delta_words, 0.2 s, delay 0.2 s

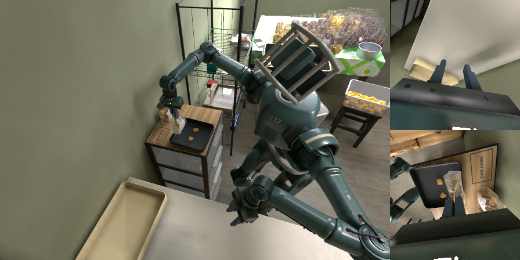R -173 801 835, 0 100 0, -95 0 31, 3. L 72 826 302, -41 91 -7, 18 0 -98, 42. Base. Camera 1874, -6 74 67, 100 8 0

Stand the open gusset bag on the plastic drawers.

R left 58 down 3 near 9 cw 1 open 3 L right 0 B500500500
